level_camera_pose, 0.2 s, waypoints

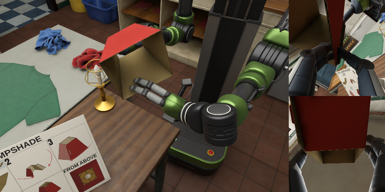R -45 332 487, 13 -48 -87, 91 -29 29, 114, tips 0 -66 146, 12 65 147, -12 64 147. L -24 406 409, -86 -17 49, 9 88 47, 0, tips 0 7 145, 12 -6 146, -12 -6 146. Camera 857, -1 74 68, 100 1 0
R489583372513452413591471529114t500500500i500500500m500500500 L494601352414483549509588547000t500500500i500500500m500500500

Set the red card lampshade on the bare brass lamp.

R489583372513452413591471529100t500508500i500494499m500492500 Lt500484492i500517491m500518490
